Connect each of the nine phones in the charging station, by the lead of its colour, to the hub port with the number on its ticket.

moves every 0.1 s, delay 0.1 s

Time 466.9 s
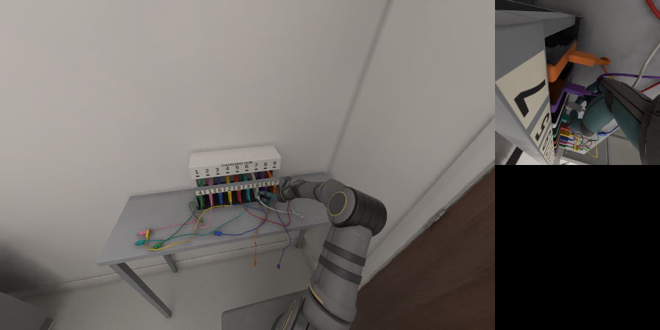C536 R512648387407505537498598482003t514527591i515548593m505537553e559574308

Rm500500503
Rm500500502
hold
Rt500505498i501494497
R500499499t500506498
R500499498501500500500m500500499
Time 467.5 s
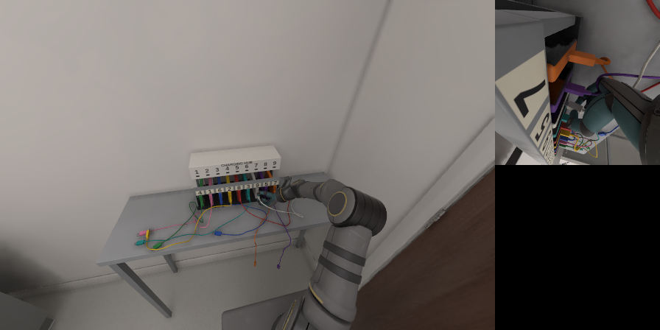C536 R512648387407505537498598482003t513527591i515548592m505537556e559574308

R500499498504501499500
R500500499507502499500
R500500500508503499500
R500500501508503499500
R500500501506502499500
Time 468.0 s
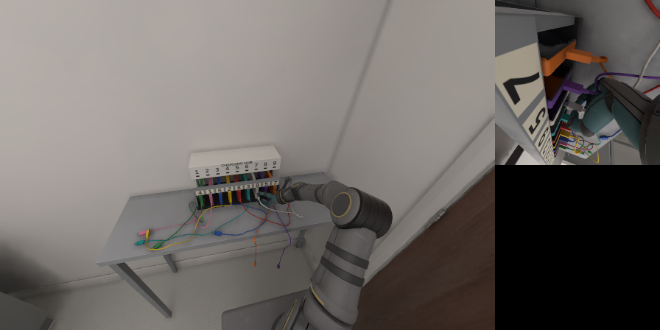C536 R512648387408502540499600491002t513527591i515548592m505537555e561572306

hold
R501500500
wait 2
R500499500
hold
R499499501
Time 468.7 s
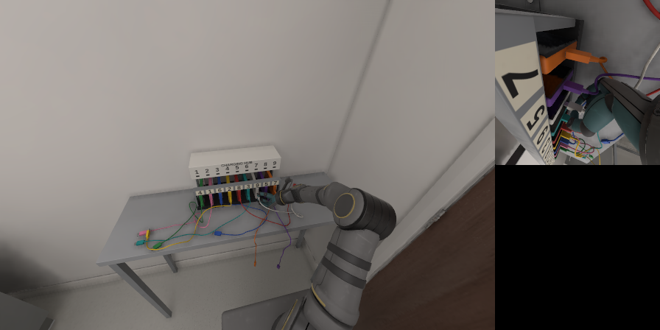C536 R512648387409502541499600494002t513527591i515548592m505537555e561572305

R499500502
R499500504
R500500504
hold
Rt501506497i501493497m500500499
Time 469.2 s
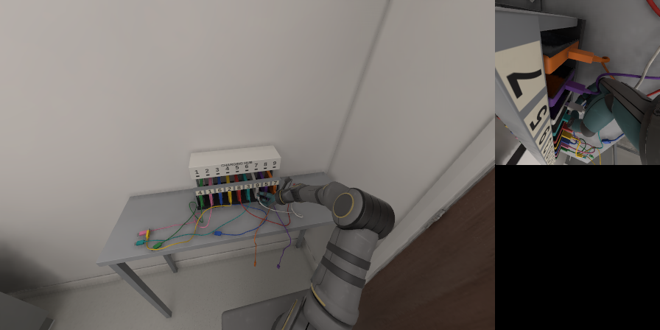C536 R512648388409502541499600494002t512527591i515548592m505537555e561573306

Rt501507497i502492496
Rt501508497m500501498
Ri502491495
R500499502t502509496i501490495
hold
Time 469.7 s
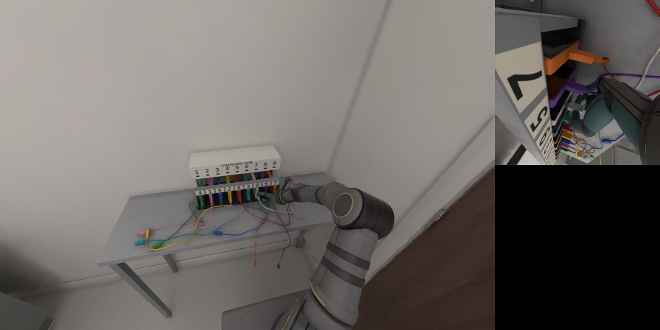C536 R512648388409502541499600494002t511528591i517548592m505538553e561573306

Rm500500499
hold
Ri502490494
R500499501497500499500
R500499501494500499500
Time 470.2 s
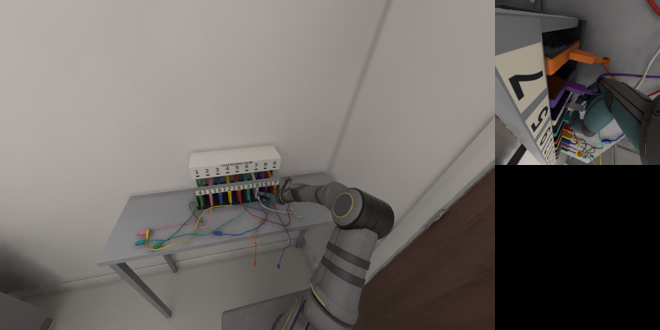C536 R512648388409502541499600493002t511528590i515548592m505538552e561573306

R500499501492500498500
R500500501492500498500
hold
R499500502
hold
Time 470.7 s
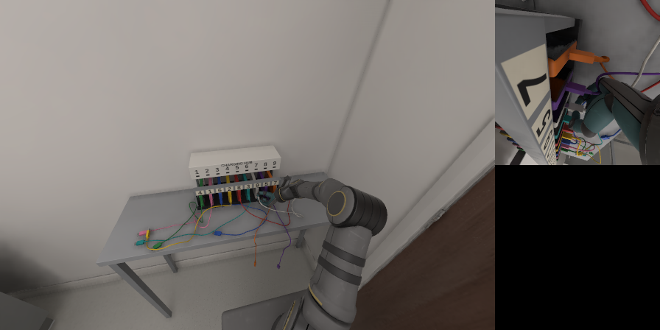C536 R512648388409508541501599484002t510528590i515547592m505538552e558572307

R499500503
hold
hold
hold
R500499502
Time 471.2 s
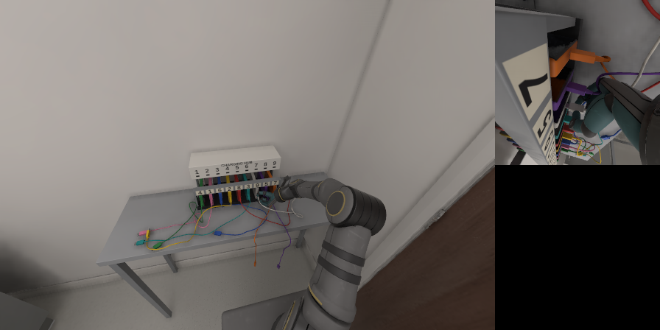C536 R511648388409508541501599484002t510528590i516547592m505538552e558572307

hold
hold
hold
R501500500
R501500498t503508497i502492496
R501499497503500501500t502507497
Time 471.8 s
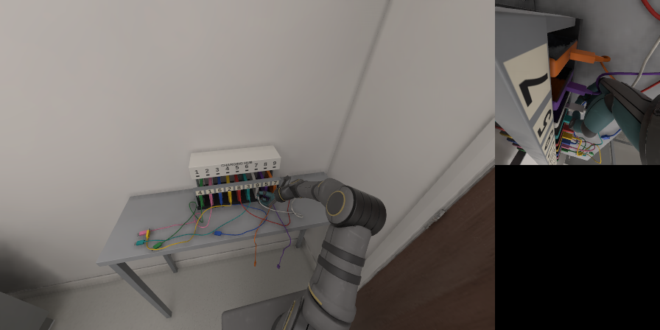C536 R512648388409508541501599484002t510528590i516547592m505538552e558572307

R501498497505500501500t503506498i501493497
Rt503504499i499496499m500500501
R500499499t504504499m500499502
R500500500501500500500m500499503
Rm500499503
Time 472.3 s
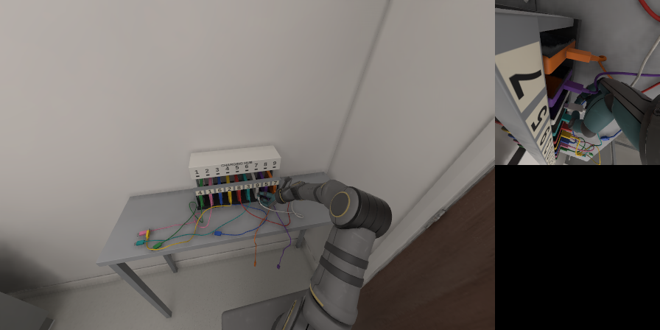C536 R512647387409505541500599488002t512527591i516548593m505537554e559571306

Ri501495497
hold
hold
R500500500496500500500
R500500501493500499500
